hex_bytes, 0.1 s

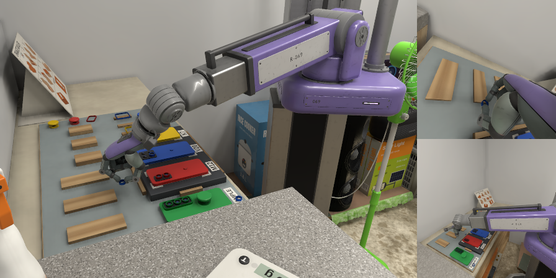R -204 468 692, 0 100 -1, -99 0 12, 0, tips 18 35 105, 19 59 104, 7 32 73, -8 29 66, -17 31 59. Base. Camera 526, 0 45 89, 100 0 0

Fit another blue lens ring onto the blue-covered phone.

6E880880080180E8EDFFF800800800800800800800800800800800800800800800800800800
